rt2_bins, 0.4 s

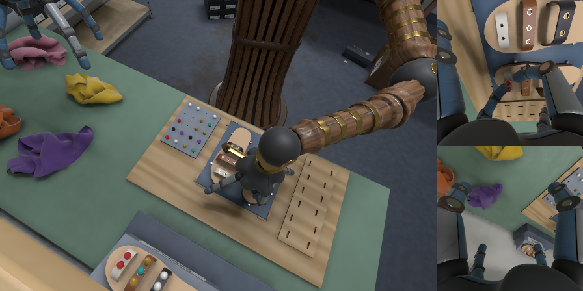R 555 -607 350, 28 1 -96, 47 87 14, 195, tips 0 -110 179, 109 0 179, 0 109 179, -109 0 179. L 756 -55 89, 0 0 -100, -93 -36 0, 21, tips 0 20 163, 141 0 162, 0 -20 162, -138 0 164. Camera 945 -174 743, -42 0 -91, -13 99 6

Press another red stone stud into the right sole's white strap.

0 128 128 128 128 128 128 0 128 128 128 128 128 128 128 128 128 128 128 128 86 74 128 128 128 142 226 128 128 128 129 128 127 128 128 128 127 128 127
